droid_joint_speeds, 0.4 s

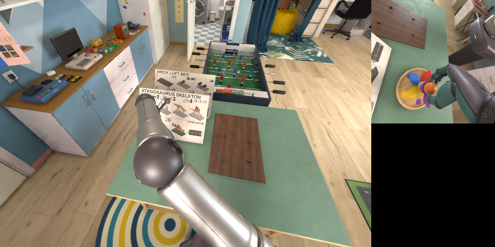R joints -74 58 -39 61 23 90 149, 390 432 185, 9 25 -96, -30 -92 -26, 29, tips 13 23 124, 23 67 125, 6 67 125, -10 43 56, -22 41 51. Torso joints 682. Base. Camera 4 174 811, 63 24 -73, 36 -93 0

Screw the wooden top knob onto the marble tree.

[0.01, 0.00, 0.00, 0.00, 0.03, 0.01, 0.07, 0.52, 0.006, -0.017, 0.000, 0.001, 0.024, 0.000, -0.001, 0.025, 0.000, 0.000, -0.006, 0.011, -0.001, -0.002, 0.008, 0.000, 0.000, 0.000, 0.000]
